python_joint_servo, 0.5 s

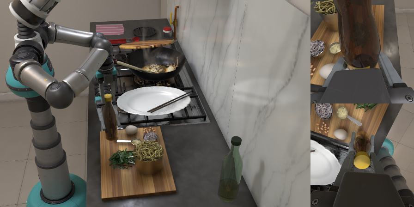R joints 91 64 -76 123 99 -102 135, 328 -216 217, 1 0 -100, -96 -26 0, 32. L joints 74 13 -105 106 -146 27 -136, 330 -229 91, 17 -82 -55, -98 -21 1, 54. Torso joints 336. Camera 343 -1476 1022, 12 82 -55, 99 -14 0
right.servo_j([1.589, 1.117, -1.319, 2.149, 1.722, -1.789, 2.353])
right.gripper.move(0.032)
left.servo_j([1.297, 0.227, -1.830, 1.844, -2.555, 0.466, -2.371])
left.gripper.move(0.054)
torso.move(0.336)

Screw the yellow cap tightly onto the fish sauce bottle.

right.servo_j([1.588, 1.118, -1.321, 2.150, 1.720, -1.786, 2.371])
right.gripper.move(0.062)
left.servo_j([1.279, 0.223, -1.811, 1.855, -2.580, 0.515, -2.349])
left.gripper.move(0.080)
